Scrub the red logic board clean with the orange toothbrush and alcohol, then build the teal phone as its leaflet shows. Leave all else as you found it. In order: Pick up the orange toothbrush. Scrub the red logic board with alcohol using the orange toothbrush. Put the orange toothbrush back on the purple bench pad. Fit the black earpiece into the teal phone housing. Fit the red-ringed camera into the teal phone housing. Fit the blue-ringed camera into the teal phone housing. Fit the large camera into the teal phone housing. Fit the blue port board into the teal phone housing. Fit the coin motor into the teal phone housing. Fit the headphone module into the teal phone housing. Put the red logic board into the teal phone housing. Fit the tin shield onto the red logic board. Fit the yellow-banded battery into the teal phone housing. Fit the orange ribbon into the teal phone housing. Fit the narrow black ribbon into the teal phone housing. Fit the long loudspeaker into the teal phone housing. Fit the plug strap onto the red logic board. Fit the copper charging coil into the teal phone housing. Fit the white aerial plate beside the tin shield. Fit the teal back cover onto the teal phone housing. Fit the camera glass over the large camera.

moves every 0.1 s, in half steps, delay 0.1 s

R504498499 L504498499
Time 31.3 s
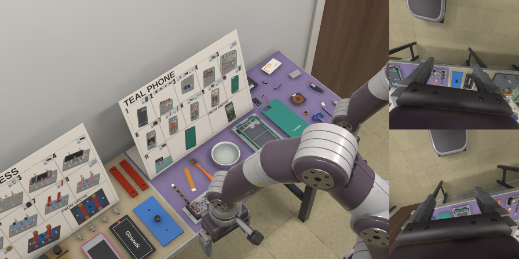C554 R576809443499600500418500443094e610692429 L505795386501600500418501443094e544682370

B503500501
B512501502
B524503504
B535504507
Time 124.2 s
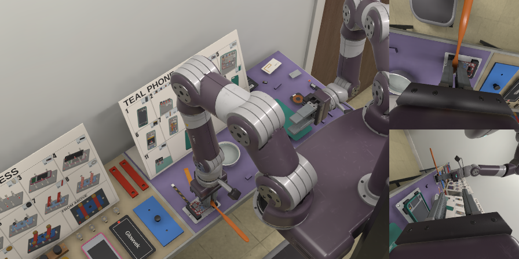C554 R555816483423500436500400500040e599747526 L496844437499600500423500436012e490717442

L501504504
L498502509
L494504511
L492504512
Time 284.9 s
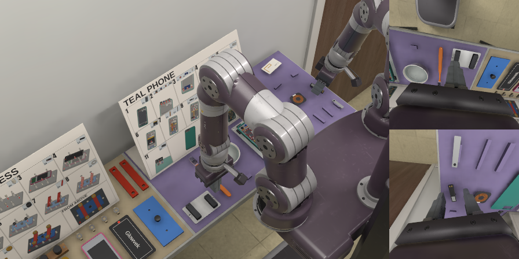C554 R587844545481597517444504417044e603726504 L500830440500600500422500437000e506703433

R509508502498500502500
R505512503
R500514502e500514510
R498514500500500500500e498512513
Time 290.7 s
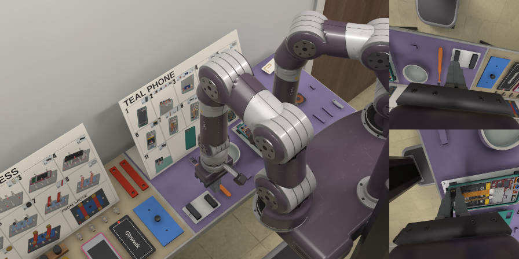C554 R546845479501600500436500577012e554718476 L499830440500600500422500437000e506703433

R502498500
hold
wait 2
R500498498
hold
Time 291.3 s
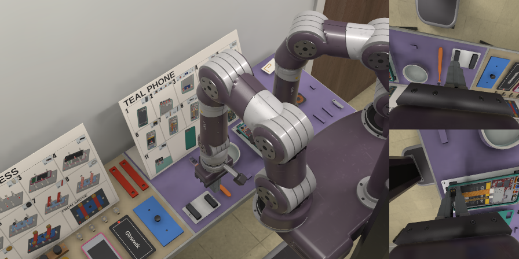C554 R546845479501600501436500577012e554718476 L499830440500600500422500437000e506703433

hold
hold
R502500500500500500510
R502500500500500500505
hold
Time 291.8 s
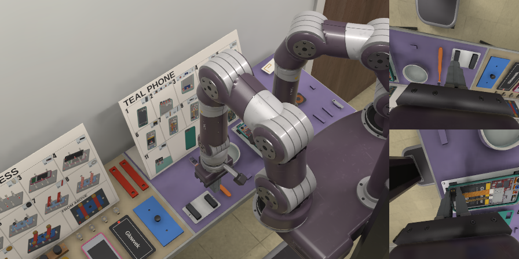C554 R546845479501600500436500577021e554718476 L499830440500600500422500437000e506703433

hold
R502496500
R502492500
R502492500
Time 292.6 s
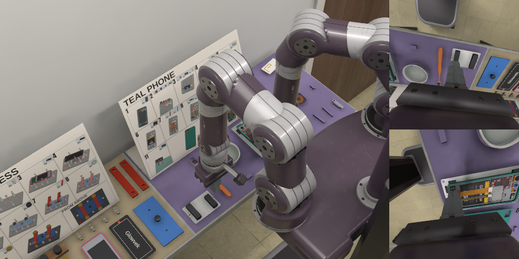C554 R546844480500600501436500577000e555717476 L499830440500600500422500437000e506703433

R505506505
R502506502
hold
hold
hold
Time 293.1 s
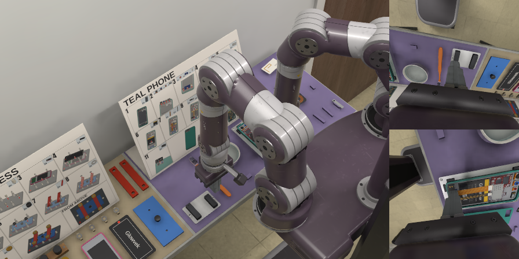C554 R547845481500600501436500577000e556718477 L499830440500600500422500437000e506703433

R502506500
R502510500
R502514500
R502518500
hold
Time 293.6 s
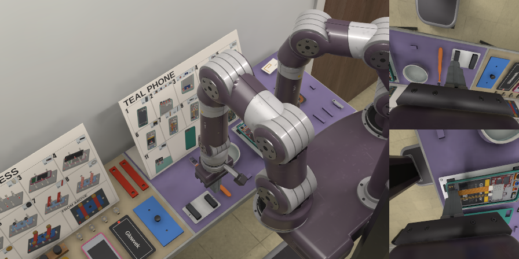C554 R547845481500600501436499577000e556719477 L500830440500600500422500437000e506703433

hold
hold
R500504500
R500490500
R500464500
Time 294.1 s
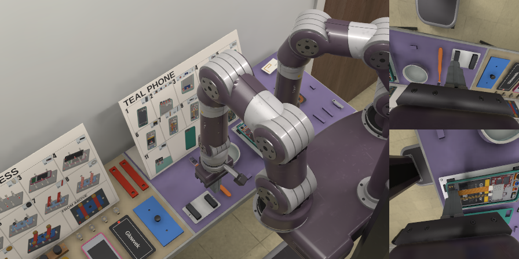C554 R547845481500600501436500577000e556719477 L499830440500600500422500437000e506703433

R502442500
R504450497
R504468497
R502486500
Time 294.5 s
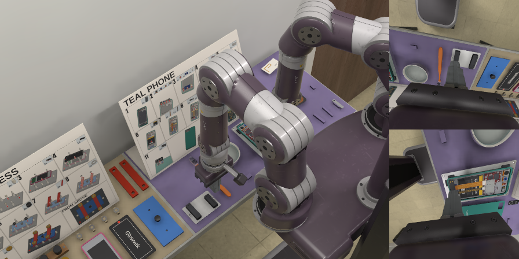C554 R547835481500600501436499577000e556709477 L499830440500600500422500437000e506703433

R502496500
hold
hold
hold
R502498500500498500500
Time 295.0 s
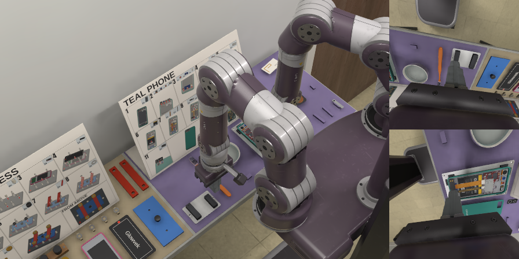C554 R547834481500600501436500577000e556708477 L499830440500600500422500437000e506703433

R502498500500494500500
R502498500500488500500
R500496498500480500500
R500496498500474502500
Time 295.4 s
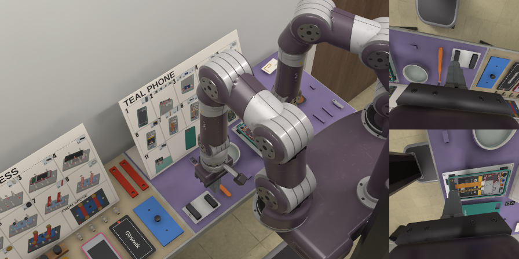C554 R547834481500600501431500572000e556708477 L499830440500600500422500437000e506703433

R500496498500468502500
R500494498498464502500
R502494498498458500500
R502496498500454500500
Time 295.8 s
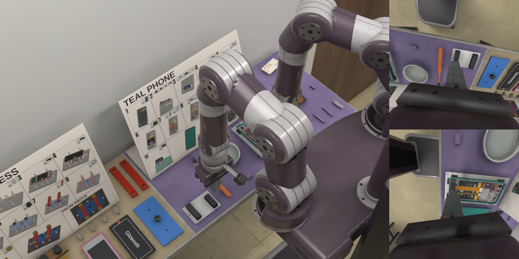C554 R546833481499600500415499553000e556707477 L499830440500600500422500437000e506703433

R502494498500452502500
R501494496500450502500
R502494498500448500500
R504494497500446498500
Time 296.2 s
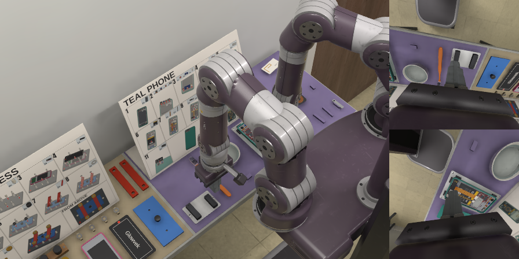C554 R546832480498600500402498518000e557706477 L499830440500600500422500437000e506703433

R504494499500446500500e504496499
R504494499500448500500e507496497
R506492499500450500500e506496497
R506494501502454498500e506496497
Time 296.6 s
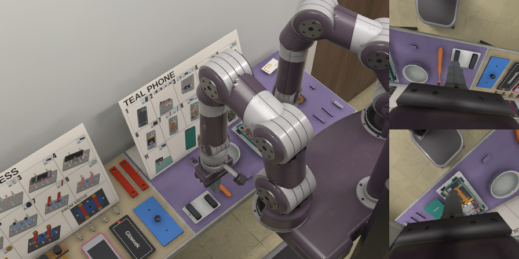C554 R546831480499600499402499478000e557705477 L499830440500600500422500437000e506703433

R504496501502458498500e506498497
R504494501500460498500e507498497
R504496501500466498500e508498499
R502496502502472498500e509500496
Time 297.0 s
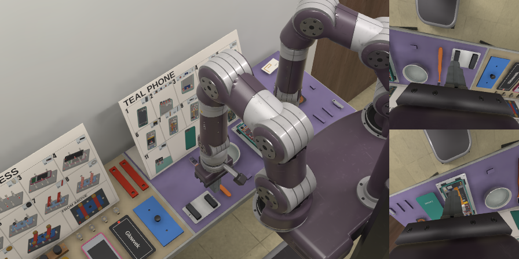C554 R547830481499600500414499448000e557703477 L499830440500600500422500437000e506703433

R502496502502478498500e509500496
R502496502502486498500e509500496
R502498500500492498500e509502496
Re506502497
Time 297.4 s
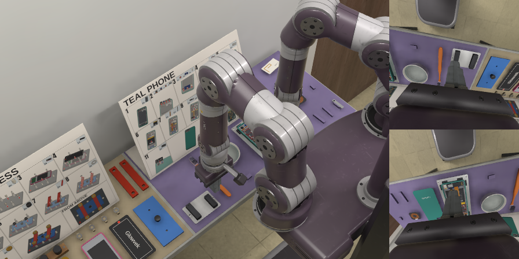C554 R547830481499600501423500437000e557703477 L499830440500600500422500437000e506703433

Re506502497
Re507502497
Re507502497
hold
hold
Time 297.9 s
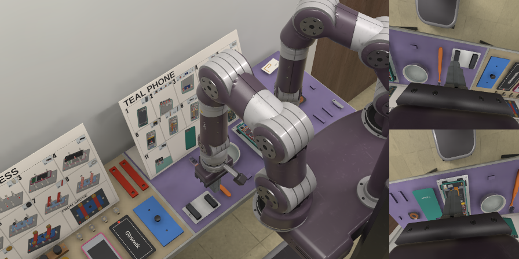C554 R547830481499600501423500436000e557703477 L499830440500600500422500437000e506703433

R512490510500490498510
R527484524500478500513
R549494544500460500500
R568508559500444500509
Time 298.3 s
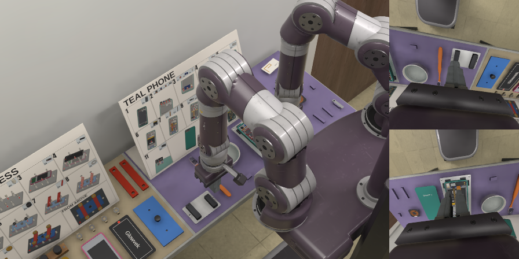C554 R549828484500600500428501430013e558701480 L499830440500600500422500437000e506703433

R578516567500438500500
R580518569502436500509
R578518567502434500500
R578516567502434500510
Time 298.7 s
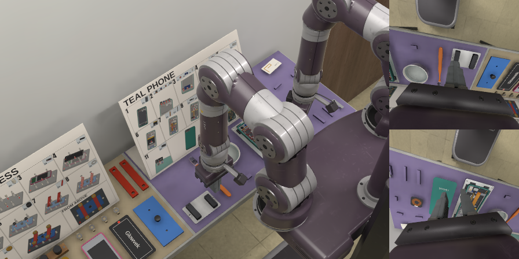C554 R564831498500600500465500406031e572704491 L499830440500600500422500437000e506703433

R578516567502436500500
R576518569502436500509
R578518567502434498500
R578520567502434498510
